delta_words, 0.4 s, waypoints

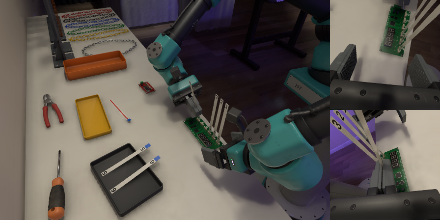R 101 442 504, 45 34 -82, -89 27 -37, 0. L 155 456 378, -44 59 68, 84 2 54, 94. Camera 517, 1 66 75, 100 -1 0

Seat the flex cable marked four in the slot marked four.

R right 22 down 13 away 7 tipnear 3 ccw 3 tipleft 15 L right 1 down 21 away 28 tipnear 2 cw 6 tipright 2
